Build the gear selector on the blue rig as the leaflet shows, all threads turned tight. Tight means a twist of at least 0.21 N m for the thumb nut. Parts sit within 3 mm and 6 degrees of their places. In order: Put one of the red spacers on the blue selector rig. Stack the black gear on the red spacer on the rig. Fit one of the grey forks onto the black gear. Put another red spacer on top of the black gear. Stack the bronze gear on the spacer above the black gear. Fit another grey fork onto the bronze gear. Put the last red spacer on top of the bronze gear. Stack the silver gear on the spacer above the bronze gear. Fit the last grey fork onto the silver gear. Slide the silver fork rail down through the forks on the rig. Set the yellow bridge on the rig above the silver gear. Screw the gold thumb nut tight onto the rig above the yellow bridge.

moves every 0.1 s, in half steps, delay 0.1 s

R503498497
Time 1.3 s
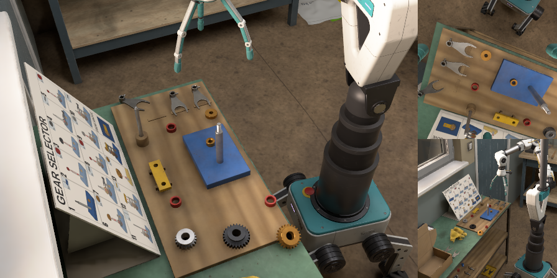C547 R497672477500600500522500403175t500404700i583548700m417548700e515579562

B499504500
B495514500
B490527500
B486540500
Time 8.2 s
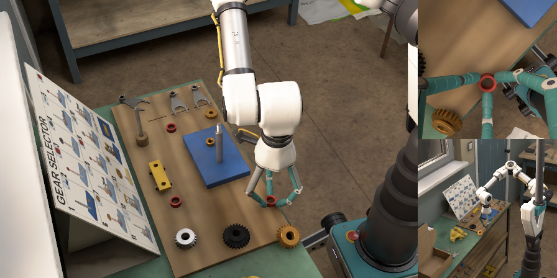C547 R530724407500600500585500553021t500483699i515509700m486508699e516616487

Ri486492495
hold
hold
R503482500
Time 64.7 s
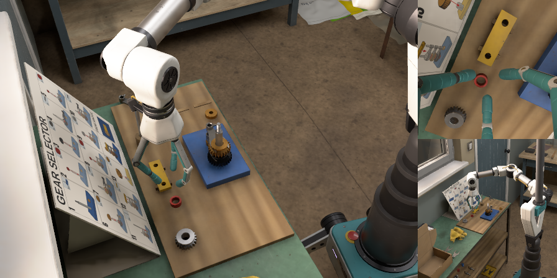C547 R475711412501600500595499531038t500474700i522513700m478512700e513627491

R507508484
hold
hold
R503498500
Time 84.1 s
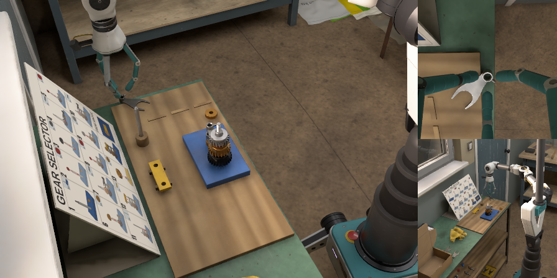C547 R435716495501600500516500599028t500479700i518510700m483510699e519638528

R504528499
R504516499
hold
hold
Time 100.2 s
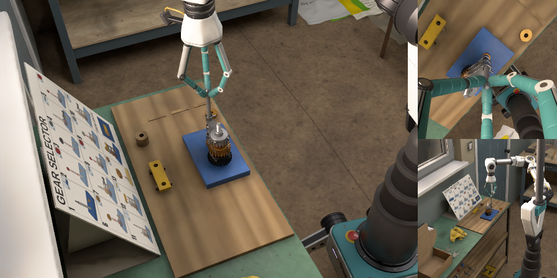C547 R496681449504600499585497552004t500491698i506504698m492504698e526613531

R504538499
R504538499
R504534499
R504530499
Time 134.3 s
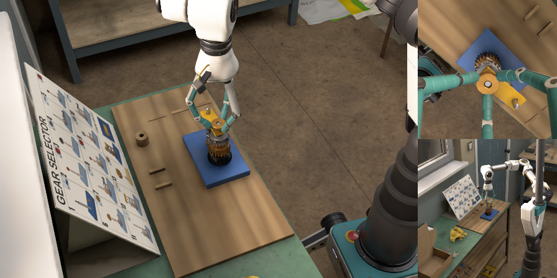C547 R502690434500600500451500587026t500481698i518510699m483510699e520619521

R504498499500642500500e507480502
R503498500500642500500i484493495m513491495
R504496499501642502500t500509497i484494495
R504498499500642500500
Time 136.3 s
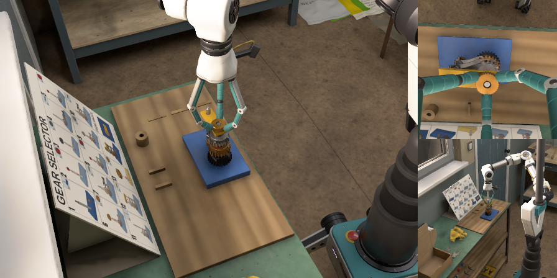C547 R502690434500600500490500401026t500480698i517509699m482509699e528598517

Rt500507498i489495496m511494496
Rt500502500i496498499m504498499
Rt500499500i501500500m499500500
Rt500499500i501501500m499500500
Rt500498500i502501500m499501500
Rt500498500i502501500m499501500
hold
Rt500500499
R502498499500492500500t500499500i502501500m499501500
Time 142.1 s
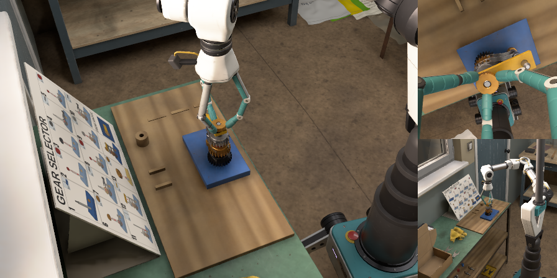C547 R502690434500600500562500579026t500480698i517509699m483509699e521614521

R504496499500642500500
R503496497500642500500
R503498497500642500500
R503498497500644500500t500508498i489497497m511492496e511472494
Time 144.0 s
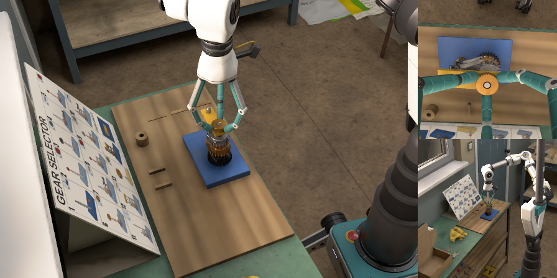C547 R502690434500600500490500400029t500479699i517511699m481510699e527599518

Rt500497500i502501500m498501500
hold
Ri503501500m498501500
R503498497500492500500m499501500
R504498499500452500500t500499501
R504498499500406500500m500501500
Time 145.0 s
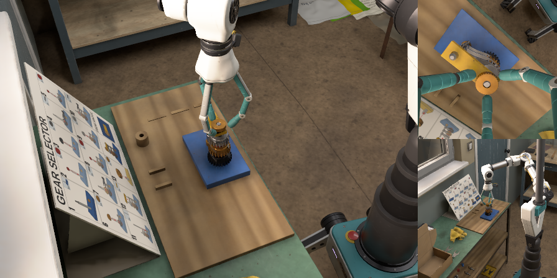C547 R502690434500600500562500421037t500475700i521513699m478512700e525603519

R502498499500358500500e488532507
R502498499501358502500
R503498497501358502500
R504498499500358500500e492526509
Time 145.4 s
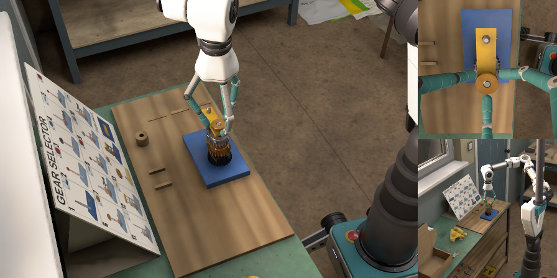C547 R502690435500600500600500496038t500475700i522512700m478513700e523609520

R503498497500358500500
R502498499500358500500
R503498497500358500500
R502498499500358500500e494522505
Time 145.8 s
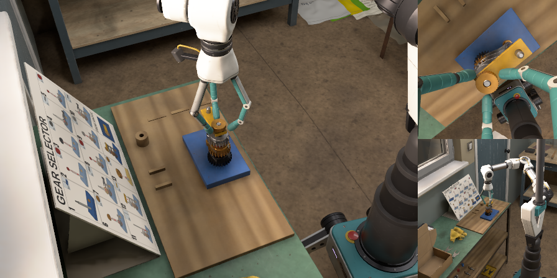C547 R502690434500600500569500573038t500475700i522512700m478513700e522613521

R502498499500358500500
R503498497500358500500
R504498499500356500500
R502498499500356500500e495524509
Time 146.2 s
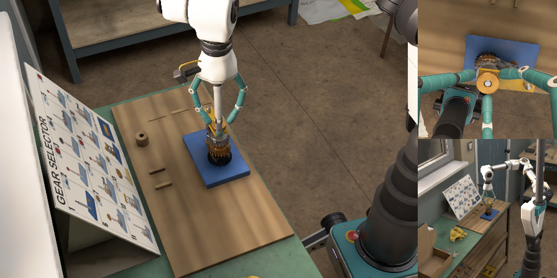C547 R502690434500600500500500600038t500475700i522512700m478513700e520617521

R503498500500358500500
R503496497500358500500
R503498497500358500500e495520504
R503498497500358500500
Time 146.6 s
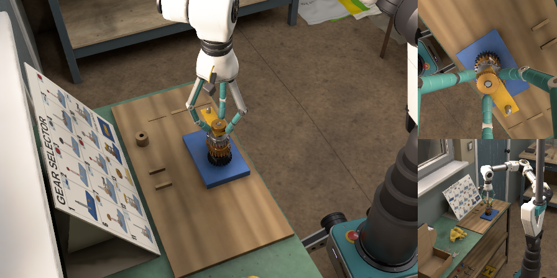C547 R502690435500600500424500565038t500475700i522512700m478513700e519621521

R502498499500358500500
R503498497500366500500t500503500i497499500m503499500e497516503
R502498499500406500500t500505500i495497500m505498500
R503498497500450500500t500505500i495497500
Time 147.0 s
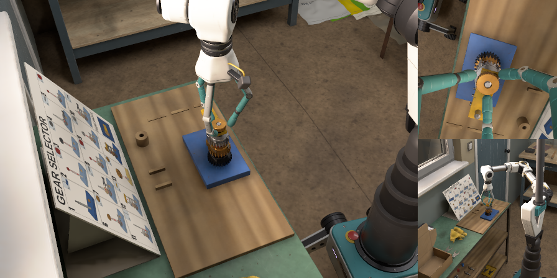C547 R502690434500600500403500478035t500477700i521512700m479512700e519624521

R504498499t500504500i496498500m504497500
Rt500506498i492496497m508495497
Rt500513495i483490493m517490493
R502498499500508500500t500516494i479487491m522488491
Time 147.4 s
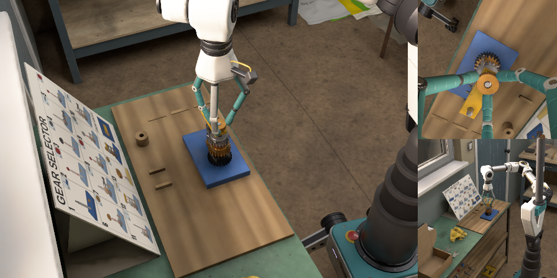C547 R502690434500600500406500465028t500480700i518510700m482510700e519624521

R502498499500548500500i480488492m520489492
R502498499500592500500t500516495i478486491m523488491
R503498497500624500500t500517494i476487490m523486491e504488505
R503496497500636500500t500518494i475488490m522485491
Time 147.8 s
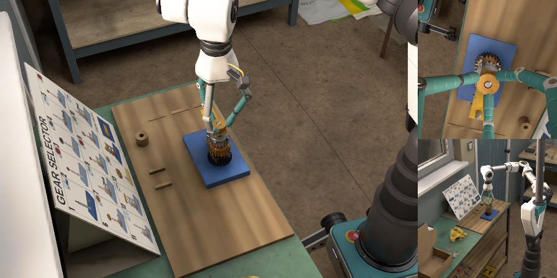C547 R502690434500600500400500498025t500482699i518508699m484511699e519624521

R503496497501640502500
R503498497501640502500e505482503
R503498497500640500500
R503496500500640500500
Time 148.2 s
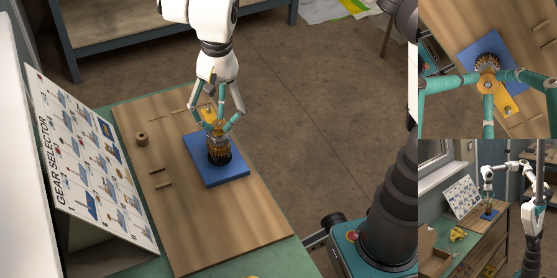C547 R502691434500600500424500565025t500482698i517509699m484511699e519621521

R503496500500640500500e507484505
R503498500500640500500t500517494i475489490m521485491
R504498499500640500500
R504498499500640500500e508478504
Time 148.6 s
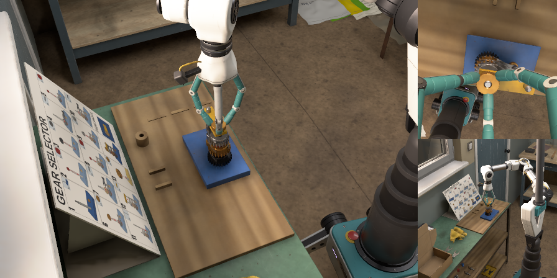C547 R502691434500600500509500600025t500482698i517509699m484511699e520617521

R504496499500638500500i474489490m521484491
R504496499500638500500t500518494
R504498499500640500500t500519493i473488489m522484490
R504498499500636500500e509476498
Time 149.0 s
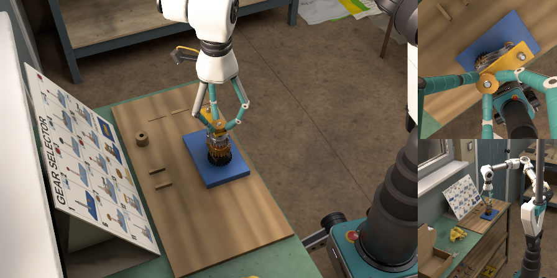C547 R502691434500600500580500560025t500481699i517509699m484510699e522614521

R504498499500620500500
R504496499500598500500t500521493i472487488m525484489
R504496499500576500500t500522492i471487487m527483488
R504496499500562500500i470487487
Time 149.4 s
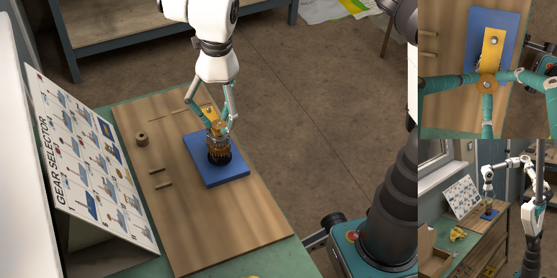C547 R502691434500600500600500495025t500481698i517508699m484510699e523610521

R504496499500552500500
R504496499500544500500
R504496499502532499500t500522492i468488487m525480487
R504496499502522499500
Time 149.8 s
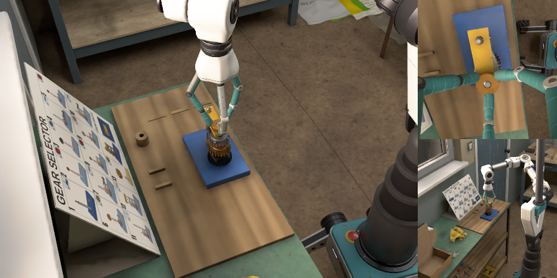C547 R502691434500600500594500465025t500481698i518507699m485512699e524608520

R504496499500512500500i467490487m524478488
hold
Ri466491487m523477488
hold
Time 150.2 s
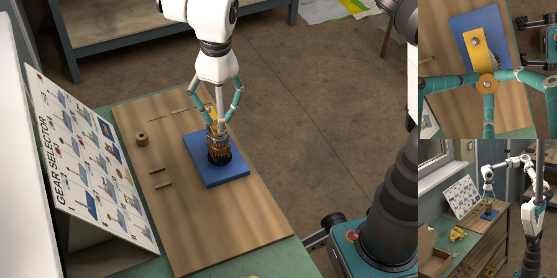C547 R502691434500600500591500458025t500481698i518507699m485511698e524608520

Ri466492487m523476488
R504496499500502500500
R504496499500510500500
R504496499500518500500
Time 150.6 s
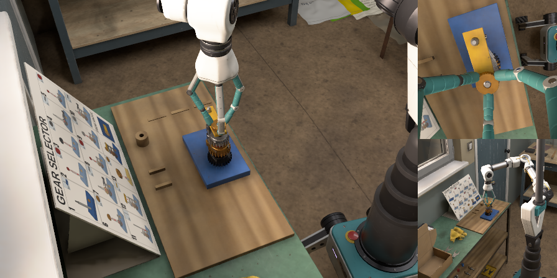C547 R502691434500600500591500458025t500481698i517507699m485511699e524608520

R504496499501522502500
R504496499501522502500i466493486m523475487
R504496499500520500500
R504496499500516500500
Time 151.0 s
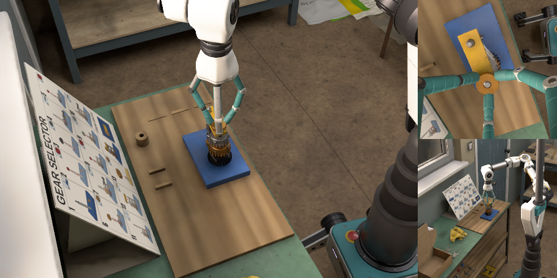C547 R502691434500600500585500447025t500481698i517507699m485511699e524607520

R504496499500512500500t501523492i465494486m522474487
R504496499500508500500
R504496499500506500500
Rt501523492i464495486m522472486
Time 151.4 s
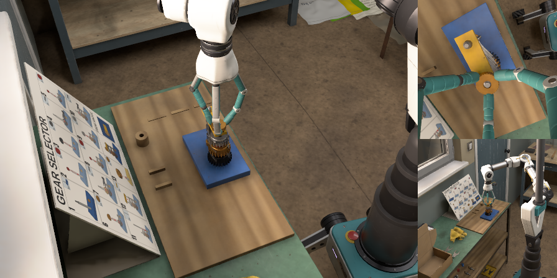C547 R502691434500600500581500442025t500481698i517507699m485511699e524607520

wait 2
Rt500512497i482496495m512487495
Rt500501500i500499500m501500500
Rt500499500i501501500m499500500
Rt500499500i501502500m498500500
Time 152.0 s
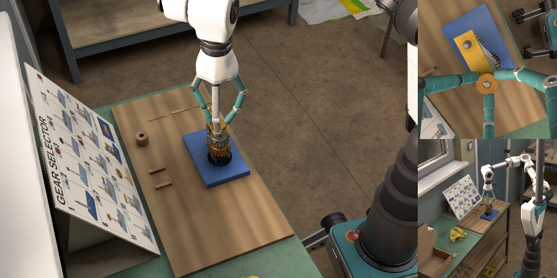C547 R502691434500600500581500441028t500480699i519506699m484513699e524607520

Rt500499500m498500500
hold
R503490497t500496500i504503500m496501500e503496500
R503474497t500494500i504504500m495501500e506490501
R503450497t500494500i504504500m495501500e510480500
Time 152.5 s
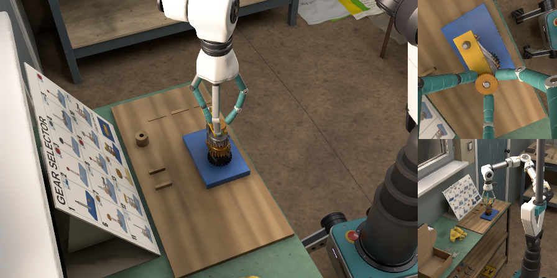C547 R502690435500600500581500441032t500477699i520509699m481513699e524606520

R502426499t500491500i507506500m492504500e513474500
R502410499i507505500m493504500e517468502
R502402499m494503500
R503408497i502502500
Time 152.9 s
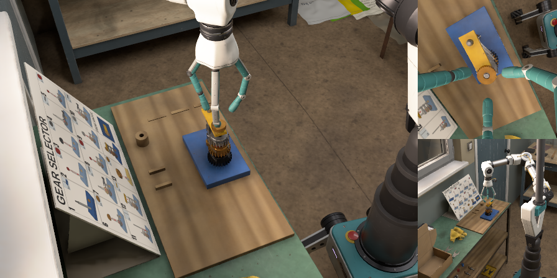C547 R502680434500600500581500441052t500466699i528516699m472517699e527602520

R503424497
R503450497
hold
R502490499
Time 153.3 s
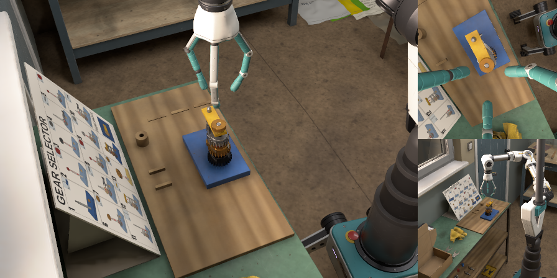C547 R502667434500600500581500441056t500465699i530517699m470518699e529597519

hold
hold
hold
hold
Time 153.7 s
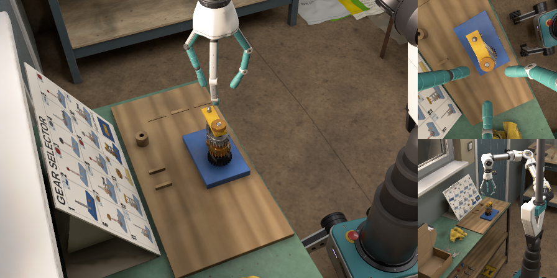C547 R502665434500600500581500441056t500465699i530517699m470518699e529597519

hold
hold
hold
hold
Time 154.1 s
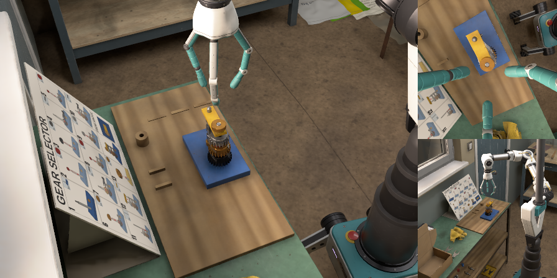C547 R502665434500600500581500441056t500465699i530517699m470518699e529597519

done
